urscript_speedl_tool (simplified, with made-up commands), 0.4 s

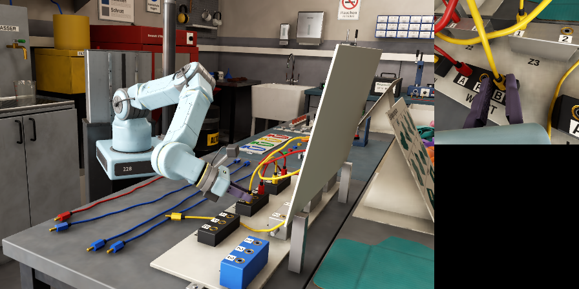R 84 339 865, 91 42 -1, -1 0 -100, 21. Camera 393, 1 24 97, 100 -4 0

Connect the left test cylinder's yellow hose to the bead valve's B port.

speedl(in_tool([0.033, -0.002, -0.101, 0.00, 0.00, 0.00]), a=5)
rq_move(179)
